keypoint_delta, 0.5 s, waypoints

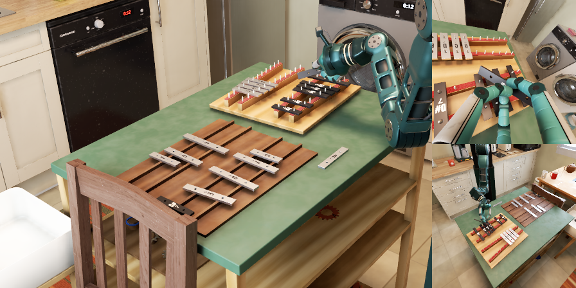R 278 682 1670, -24 54 81, 97 8 23, 10, tips 0 8 142, 12 7 153, -15 9 152. Base. Camera 802, -2 48 87, 100 5 0

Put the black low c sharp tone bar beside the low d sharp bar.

R529483575492551448477571422t500500499i474485482m525485483 B500500500
